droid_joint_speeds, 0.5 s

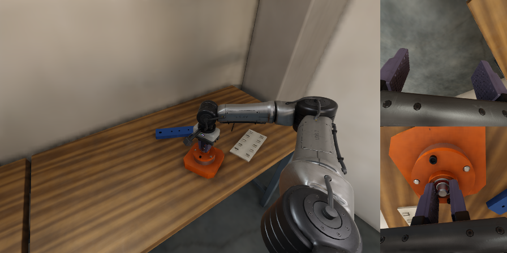R joints 98 111 -109 112 -97 80 -66, 258 -611 960, 0 0 -100, 93 -37 0, 19. L joints 101 27 -86 97 100 -98 71, 517 82 1158, 0 0 -100, 0 -100 0, 94. Torso joints 359. Base. Head -75 40. Camera 182 -82 1518, 20 -74 -65, -97 -26 0

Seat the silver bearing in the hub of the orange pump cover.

[-0.01, 0.00, 0.02, 0.00, 0.01, 0.01, 0.00, 0.79, 0.00, 0.00, 0.00, 0.00, 0.00, 0.00, 0.00, 0.00, 0.000, 0.000, 0.000, 0.000, 0.00, 0.00]
